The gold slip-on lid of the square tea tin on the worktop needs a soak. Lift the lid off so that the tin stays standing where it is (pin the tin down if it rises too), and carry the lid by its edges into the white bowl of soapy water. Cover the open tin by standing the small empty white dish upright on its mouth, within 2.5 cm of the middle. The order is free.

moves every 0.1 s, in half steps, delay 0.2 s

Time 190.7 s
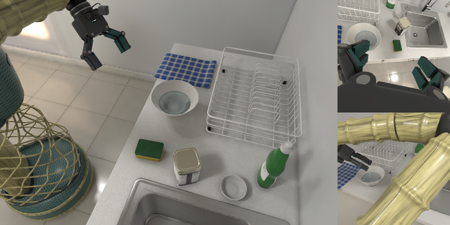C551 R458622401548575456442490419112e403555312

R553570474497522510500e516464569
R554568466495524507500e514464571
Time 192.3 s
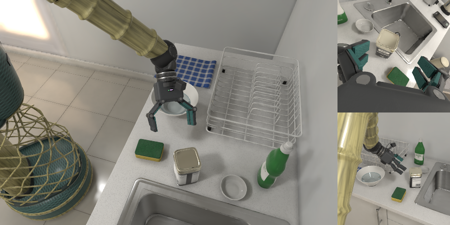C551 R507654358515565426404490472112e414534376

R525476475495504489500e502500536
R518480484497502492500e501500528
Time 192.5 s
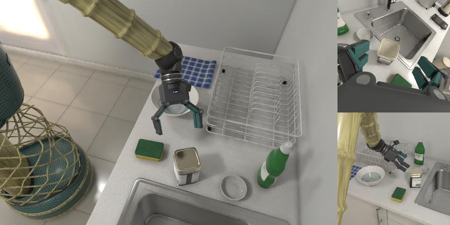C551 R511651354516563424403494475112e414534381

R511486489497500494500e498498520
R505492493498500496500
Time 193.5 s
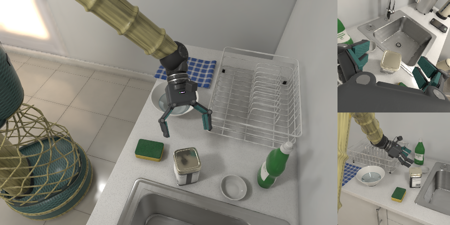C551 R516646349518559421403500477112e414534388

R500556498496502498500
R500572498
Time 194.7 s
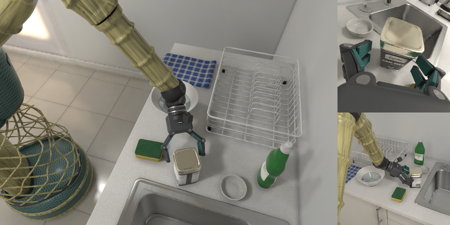C551 R515681348518555418402500478105e432553397

R498498500498500500460
R498498502498500500460
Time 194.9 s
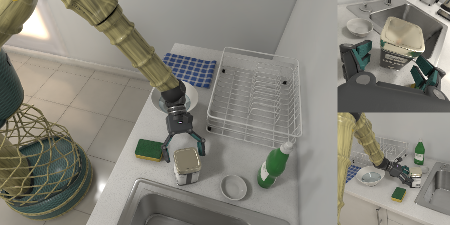C551 R515681348518555418402500478105e432553397

R500498502500500500469
hold
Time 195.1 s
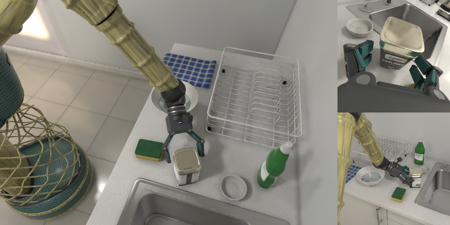C551 R515681348518555418402500478091e432553397

hold
hold
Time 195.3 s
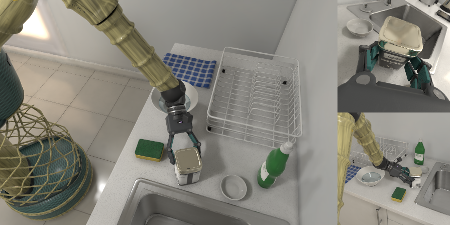C551 R515681348518554418402500478073e432553397

hold
R498504500506500499500
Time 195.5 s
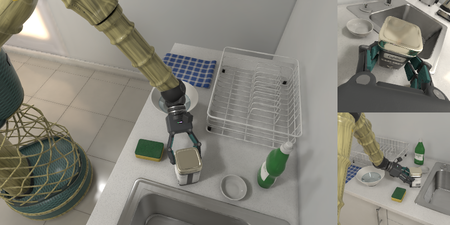C551 R515681348518555418402500478073e432553397

R498506502512500503500
R498506502521500504500
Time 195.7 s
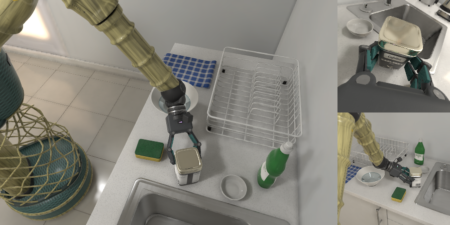C551 R515681348518554418402500478073e432553397

R498504500529500505500
R498506500531500506500
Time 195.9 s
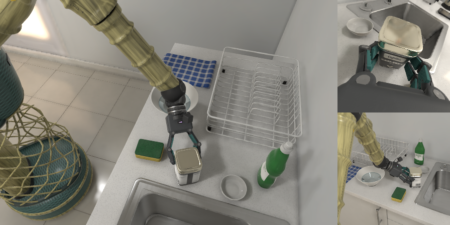C551 R515680348518557420402500478073e431552394

R498506500529500507500
R500506500525500505500
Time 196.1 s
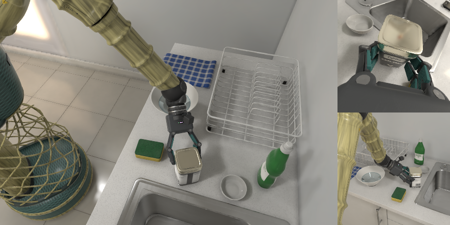C551 R515680348517565426402500478073e429550387

R500508500521500504500e490496445
R500510500514500502500
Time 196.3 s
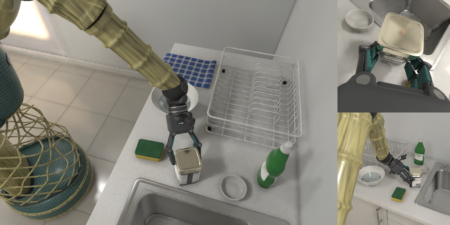C551 R515679348515572432402500478073e427548378

R500510500
hold
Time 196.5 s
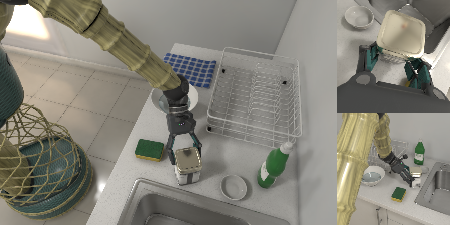C551 R515679348514576437402500478073e426547373

hold
R500510500504500502527
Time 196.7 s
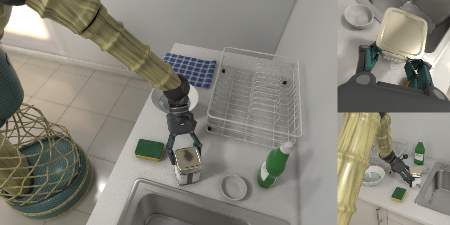C551 R515679348514577438402500478073e426547372

R500508500
R500502498
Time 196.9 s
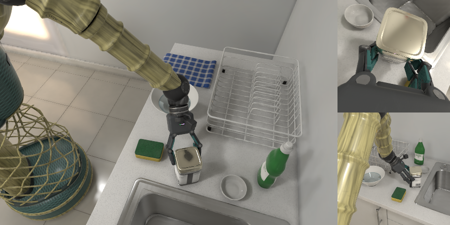C551 R515679348514577438402500478073e426547372

R498490498
R497482492498500498500
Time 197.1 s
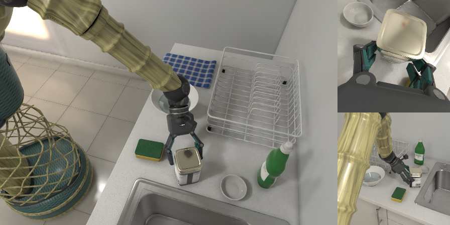C551 R515680348513577438402499478095e426547372

R502478484494500497500
R507470471488500497500
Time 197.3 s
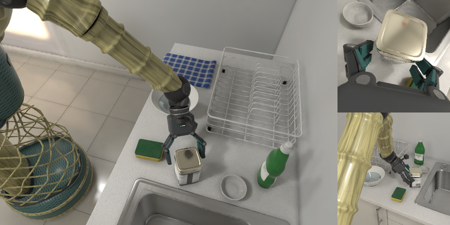C551 R515680348513578439402500478100e426547370

R508462463484500498500
R508456463483500496500
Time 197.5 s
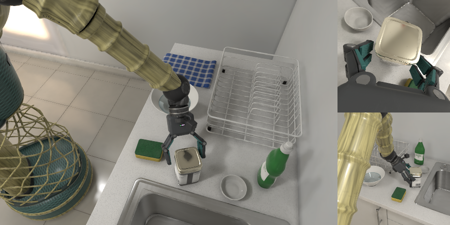C551 R515677346514576437402500478100e425546371

R506454469485500496500
R502462480
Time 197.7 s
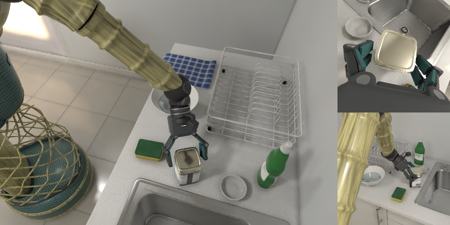C551 R516673342515572433402500478100e424545373

R501474492496500498500
R500486498
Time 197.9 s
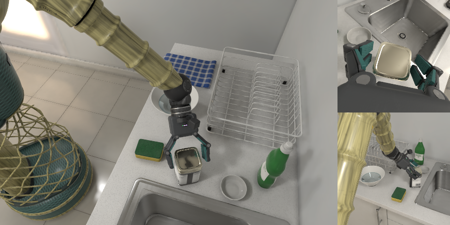C551 R517668338516568429402500478100e423543375

R500494502498500500500
hold
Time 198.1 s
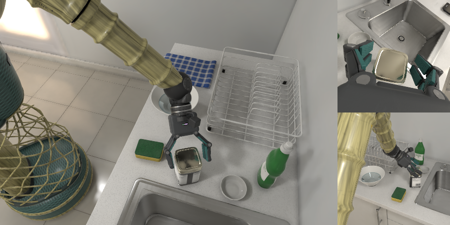C551 R517665337516567428402500478100e422542375

R498500500500500500460
R498500500500500500460
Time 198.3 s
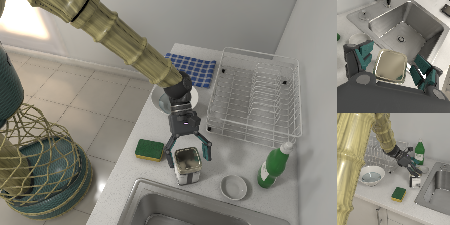C551 R518665337516567428402500478100e422542375

R500498500500500500460
R500498502500500500460
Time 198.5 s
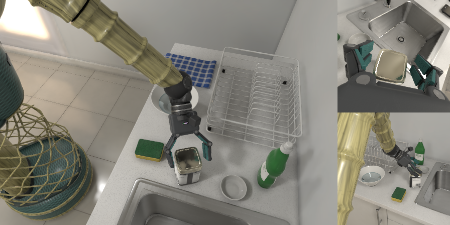C551 R517665337516567428402500478100e422542375

R498500502500500500490
R498500500500500500490
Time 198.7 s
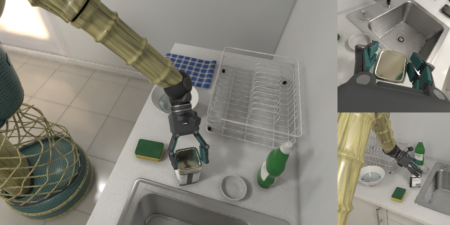C551 R518665337516567428402500478081e422542375

R498498500500500500490
hold
hold
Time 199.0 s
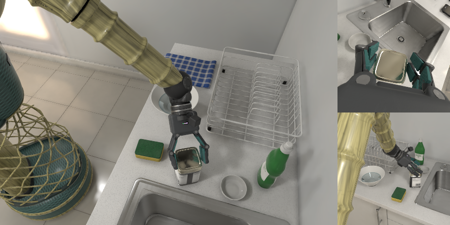C551 R517665337516567428402500478080e422542375

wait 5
R498498502
hold
hold
hold
R500486502
R500474502
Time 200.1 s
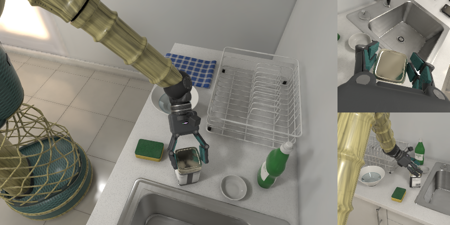C551 R517665337516567428402500478080e422542375

R498462500
R498458500
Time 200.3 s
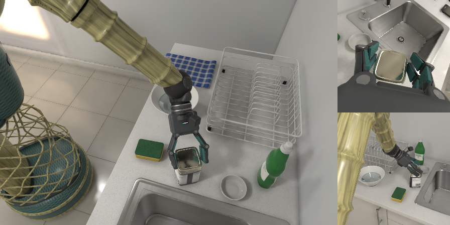C551 R518664337516567428402500478080e421541375

R498464502
R498474500
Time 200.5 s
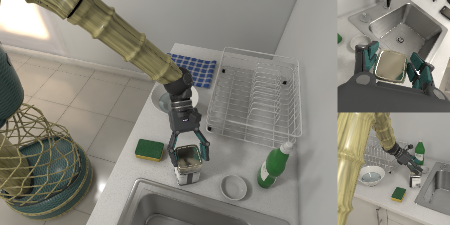C551 R517660337516567428402500478080e419540374

R500486500
hold
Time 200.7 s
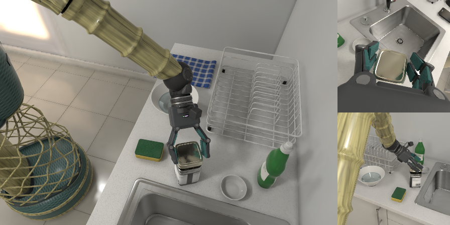C551 R517656337516567428402500478080e417538374

hold
R496500521500496500500
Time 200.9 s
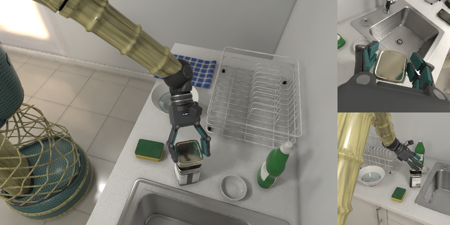C551 R517654337516567428402500478080e417537373

R493502543500492500500
R490502568500488500500
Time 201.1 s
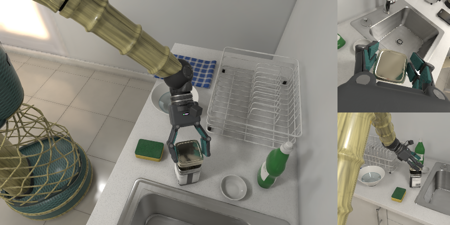C551 R517654337516567428402500478080e417537373

R486504588500484500500
R483506601502480502500
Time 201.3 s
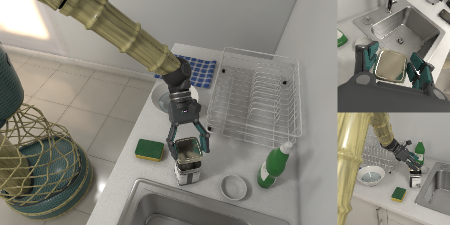C551 R517655341518567428403500475080e416536376

R484508607502478502500
R484508607502478502500e484486552
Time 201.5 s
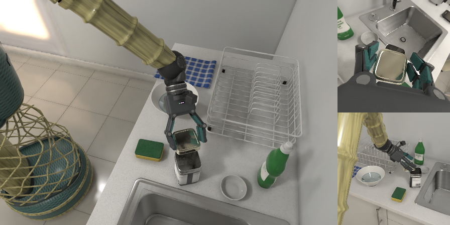C551 R515655351523567429405500469080e415535380

R484508609502478502500e484488552
R484508609502480500500
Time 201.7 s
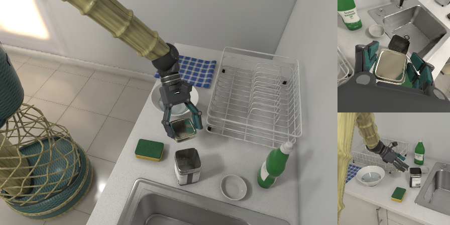C551 R514656362528568432408500461080e413533385

R482508607502480500500
R482508607502478502500
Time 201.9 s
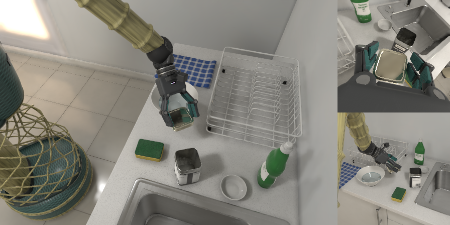C551 R512657374534568435411499454080e411531391

R484506607502478502500
R485506600502480502500
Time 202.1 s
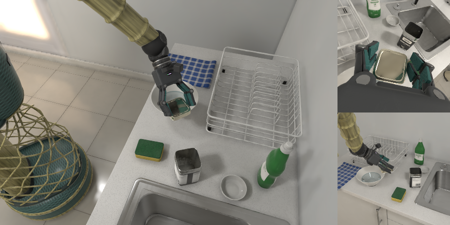C551 R510658386539568438415500447080e409531397

R488508588502482500500
R491506565502486500500
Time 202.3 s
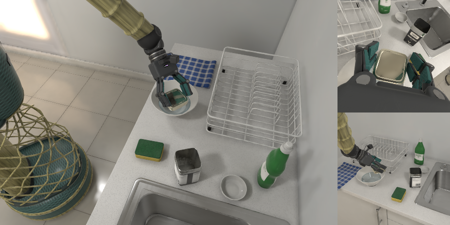C551 R508659398543569442420500440080e408530402

R493502543502490500500
R496500521
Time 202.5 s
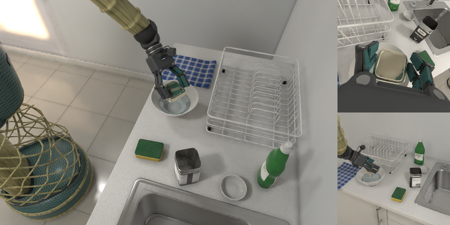C551 R506660408547569445424500435080e407530406

hold
hold
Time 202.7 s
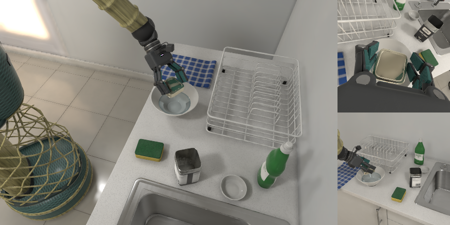C551 R506660414549569447427500432080e406530408

hold
R504512496505500505500
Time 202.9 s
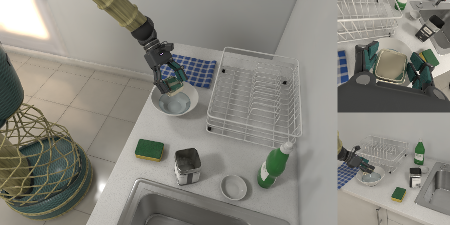C551 R505660414550569448427500431080e406530408

R509528491509500509500
R516546484514500513500
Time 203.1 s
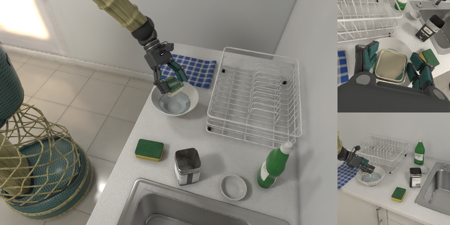C551 R506661414550569448427500431080e406530408

R518556482516500514500
R513554486513500511500
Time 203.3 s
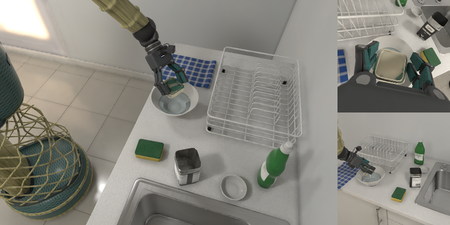C551 R506663413547573450427500431080e409531404

R505548493509500507500
R500540498
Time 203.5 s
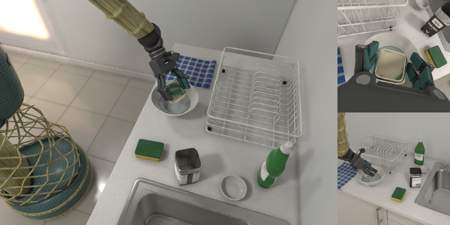C551 R509670411543578454427500432080e414535398

R500530500
R498516500
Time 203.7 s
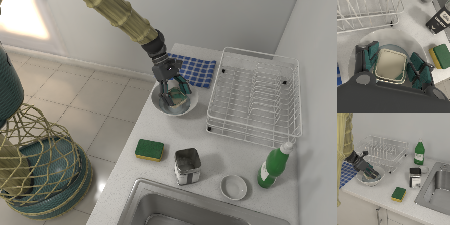C551 R509675410540581457427500432080e418538395

R498504500500500500510
R500498500500500500507
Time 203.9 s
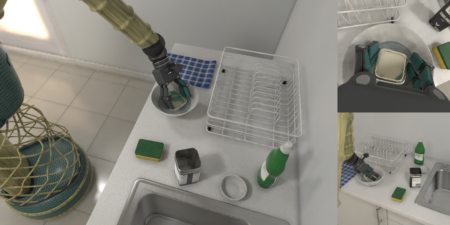C551 R510679410540581457427500432080e420540396

hold
hold
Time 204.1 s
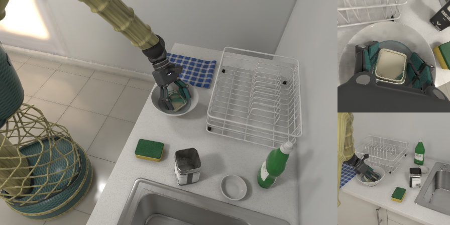C551 R509680410540581457427500432081e420540396

hold
R498500500
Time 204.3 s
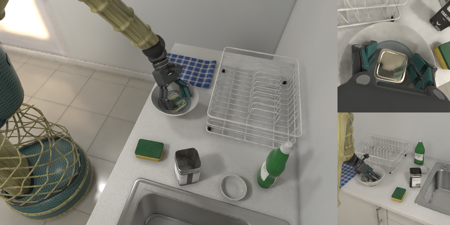C551 R510680410540581457427500432088e420540396

hold
hold
